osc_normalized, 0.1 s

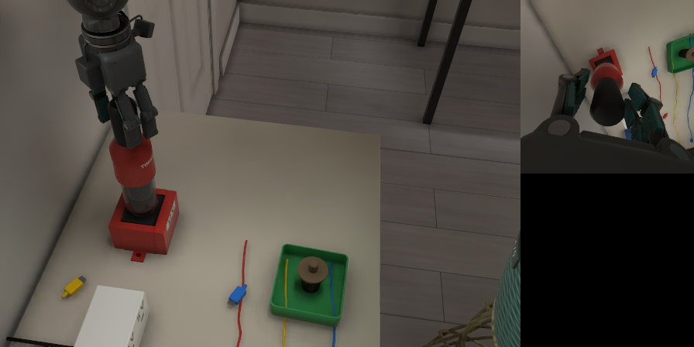R 815 65 1061, -2 0 -100, -90 44 2, 66. Camera 404 606 1663, 22 -63 -74, -93 -36 2

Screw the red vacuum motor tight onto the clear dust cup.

[0.002, 0.000, 0.002, 0.002, 0.001, -0.010, -0.25]
